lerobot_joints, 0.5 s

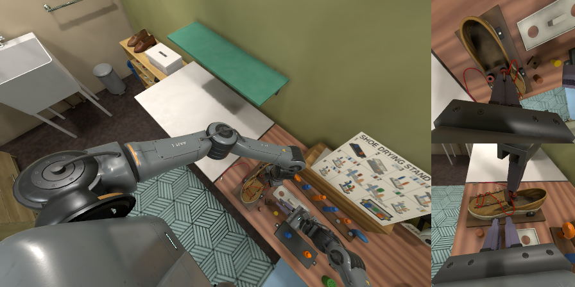R joints 46 52 -87 85 -25 23 -161, 452 -167 140, 13 79 -60, 98 0 21, 14. L joints 65 -7 -92 46 -73 -18 -76, 495 -47 140, 0 0 -100, -60 -80 1, 5. Torso joints 772. Base. Camera 201 43 922, 28 30 -91, 72 -69 0
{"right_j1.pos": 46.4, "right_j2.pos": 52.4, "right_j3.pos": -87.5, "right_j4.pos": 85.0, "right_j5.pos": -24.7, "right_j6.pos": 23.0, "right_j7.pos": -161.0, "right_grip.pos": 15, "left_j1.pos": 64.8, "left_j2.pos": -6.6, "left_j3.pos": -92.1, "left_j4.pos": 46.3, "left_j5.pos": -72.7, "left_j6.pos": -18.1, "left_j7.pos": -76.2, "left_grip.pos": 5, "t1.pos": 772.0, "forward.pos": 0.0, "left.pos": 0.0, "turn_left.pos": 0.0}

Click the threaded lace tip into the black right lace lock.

{"right_j1.pos": 46.3, "right_j2.pos": 52.5, "right_j3.pos": -87.5, "right_j4.pos": 85.1, "right_j5.pos": -24.7, "right_j6.pos": 23.0, "right_j7.pos": -161.0, "right_grip.pos": 15, "left_j1.pos": 63.4, "left_j2.pos": -8.0, "left_j3.pos": -93.5, "left_j4.pos": 42.6, "left_j5.pos": -70.3, "left_j6.pos": -17.5, "left_j7.pos": -78.5, "left_grip.pos": 0, "t1.pos": 771.7, "forward.pos": 0.0, "left.pos": -0.1, "turn_left.pos": 0.0}
